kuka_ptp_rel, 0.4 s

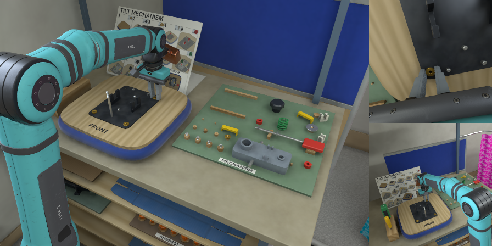R joints 35 5 103 0 72 9, 582 -365 72, 0 0 -100, 70 72 0, 19. Base. Camera -415 -235 739, 76 -18 -63, -25 -97 -1

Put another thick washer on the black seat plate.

PTP_REL {A1 0.03, A2 -0.09, A3 -0.37, A4 -0.02, A5 0.54, A6 -0.01}
GRIP(34.0)
